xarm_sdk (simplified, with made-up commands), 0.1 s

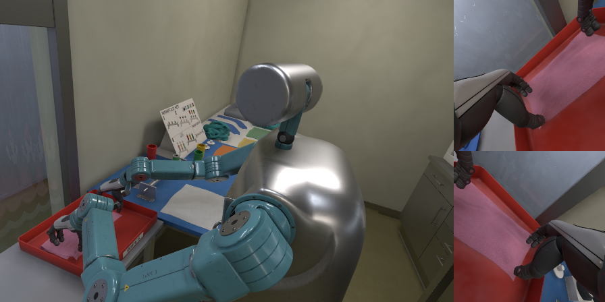R 602 -131 43, 4 1 -100, 100 4 4, 59, tips 15 10 124, 21 83 126, 4 84 126. L 585 72 42, 4 0 -100, -100 -4 -4, 59, tips 15 -10 124, 21 -83 125, 4 -84 125. Base. Camera 47 558 724, 19 -89 -41, -94 -28 17
right.set_servo_cartesian([602.2, -131.5, 42.6, 177.9, -0.2, 92.3])
right.set_gripper_position(519)
right.move_thumb(15.1, 10.0, 124.4)
right.move_index(21.1, 83.3, 125.6)
right.move_middle(3.9, 83.7, 125.8)
left.set_servo_cartesian([585.1, 71.6, 42.0, -177.9, 0.0, -87.7])
left.set_gripper_position(518)
left.move_thumb(15.3, -10.0, 124.1)
left.move_index(20.8, -83.1, 125.0)
left.move_middle(3.8, -83.9, 125.4)
base.move(0.0, 0.0, 0.0)

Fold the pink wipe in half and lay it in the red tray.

right.set_servo_cartesian([602.6, -131.0, 41.6, 177.9, -0.2, 92.4])
right.set_gripper_position(517)
right.move_thumb(14.8, 9.5, 124.5)
right.move_index(21.9, 83.8, 125.6)
right.move_middle(4.0, 83.8, 125.8)
left.set_servo_cartesian([585.6, 71.3, 41.0, -177.9, 0.0, -87.7])
left.set_gripper_position(519)
left.move_thumb(15.0, -9.6, 124.1)
left.move_index(20.7, -83.1, 124.9)
left.move_middle(3.6, -84.0, 125.9)
base.move(-0.1, -0.2, 0.0)
